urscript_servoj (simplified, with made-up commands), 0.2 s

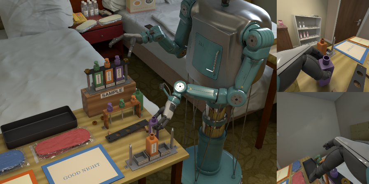R joints -2 17 -2 143 -16 -64 87, 468 -285 370, 84 30 -45, 46 -84 29, 96, tips 15 -12 123, 21 106 124, 4 106 125. L joints 11 -1 -47 89 -48 -76 133, 469 48 100, 64 -29 -71, -41 -91 0, 41, tips 15 -18 124, 24 -74 126, 6 -74 125. Torso joints 410. Base. Camera 1241 1167 1220, -43 -71 -56, -85 53 -1
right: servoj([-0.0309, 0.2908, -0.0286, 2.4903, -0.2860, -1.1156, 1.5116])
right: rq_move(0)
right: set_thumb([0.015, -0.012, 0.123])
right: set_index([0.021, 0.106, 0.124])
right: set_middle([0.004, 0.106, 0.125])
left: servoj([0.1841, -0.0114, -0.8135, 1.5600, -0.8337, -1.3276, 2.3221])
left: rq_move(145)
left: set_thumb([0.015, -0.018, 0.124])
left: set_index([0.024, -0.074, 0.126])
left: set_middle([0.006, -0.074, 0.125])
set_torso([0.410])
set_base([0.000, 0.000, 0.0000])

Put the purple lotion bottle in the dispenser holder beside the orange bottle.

left: servoj([0.1832, -0.0122, -0.8127, 1.5745, -0.8322, -1.3368, 2.3106])
left: rq_move(185)
left: set_thumb([0.017, -0.039, 0.120])
left: set_index([0.023, -0.062, 0.124])
left: set_middle([0.006, -0.062, 0.122])
